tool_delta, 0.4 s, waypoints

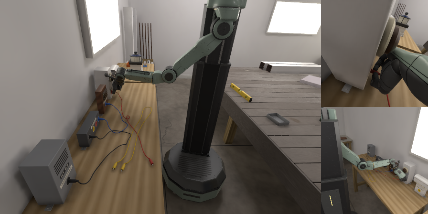R -364 589 1269, -35 94 -1, -3 0 100, 0, tips 19 43 128, 25 67 132, 8 54 76, -13 51 68. Base. Camera 627, 2 49 87, 100 -4 0

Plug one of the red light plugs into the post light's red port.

R498499496t500499500i500501500m500500500r500500500 B500500500
